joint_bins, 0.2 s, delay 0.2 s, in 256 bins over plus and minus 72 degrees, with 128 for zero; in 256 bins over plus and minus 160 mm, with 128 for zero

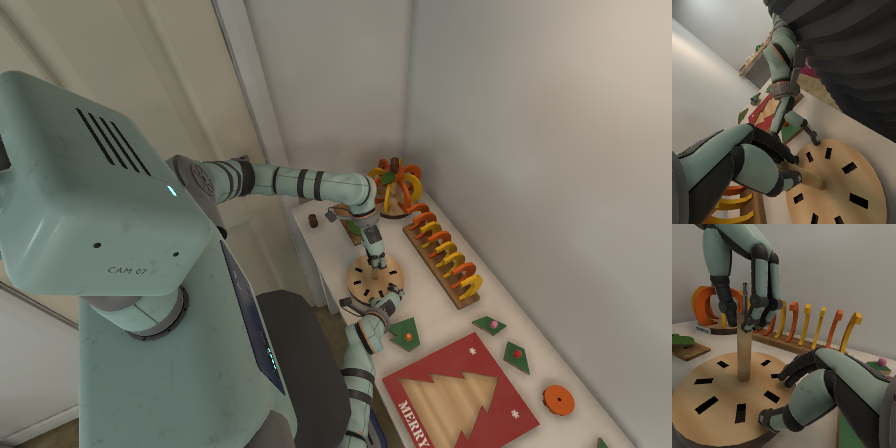R joints 7 -1 -53 78 -15 -36 92, 337 138 35, 7 62 -78, 99 2 11, 42, tips 14 12 105, 18 66 105, 3 67 105. L joints 16 47 -33 103 100 -79 -36, 346 201 111, 1 1 -100, -4 100 1, 10, tips 15 -29 104, 20 -51 104, 5 -53 105. Torso joints 416. Base. Camera 132 -233 936, 17 57 -80, 91 -41 -10

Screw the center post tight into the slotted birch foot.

128 128 128 128 128 128 128 142 128 128 128 128 128 128 128 128 128 144 122 114 116 144 99 107 0 128 128 128 128 128 128 128 128 128 128 128 128 128
